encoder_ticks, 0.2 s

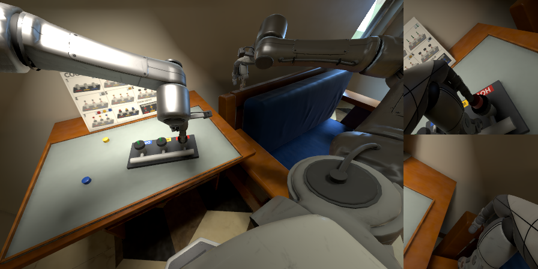R joints 69 104 -62 124 75 -65 61, 570 -483 227, 0 0 -100, 97 -26 0, 29, tips 14 20 134, 17 82 135, 7 47 80, -11 43 71. L joints 119 21 -95 101 -105 65 -82, 495 -160 125, 1 -1 -100, -97 23 -1, 19, tips 15 -26 134, 16 -76 136, 7 -47 79, -11 -43 71. Torso joints 620. Base. Camera 126 -43 502, 62 -35 -70, -49 -87 0
2838,3234,1341,3458,2901,1307,2738,29,14,20,134,17,82,135,7,47,80,-11,43,71,3400,2291,970,3192,856,2785,1119,19,15,-26,134,16,-76,136,7,-47,79,-11,-43,71,620,0,0,2048

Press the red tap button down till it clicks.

2838,3235,1341,3460,2901,1307,2738,29,14,19,134,17,82,135,7,47,80,-11,44,71,3401,2294,974,3188,868,2787,1108,20,15,-25,134,17,-76,136,7,-48,79,-11,-43,71,621,0,0,2048
